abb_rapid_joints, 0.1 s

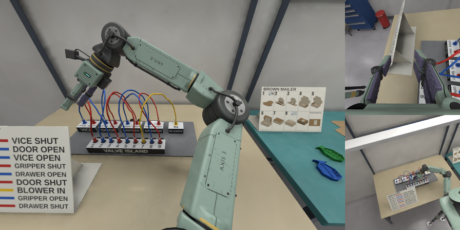R joints 29 111 -62 93 -39 75 -17, 581 337 328, -26 69 -68, 96 16 -21, 50. Torso joints 618. Base. Camera 244 2 515, 82 2 -57, 3 -100 0
MoveAbsJ [29.1,111.0,-62.1,93.2,-38.7,75.0,-16.6], vmax, fine, tool0;
g_MoveTo 49.6;
Set_torso [618.1];
Set_base [0.0,0.0,0.0];

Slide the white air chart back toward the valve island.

MoveAbsJ [16.8,111.0,-63.6,84.4,-42.1,78.4,-7.4], vmax, fine, tool0;
Set_torso [619.2];
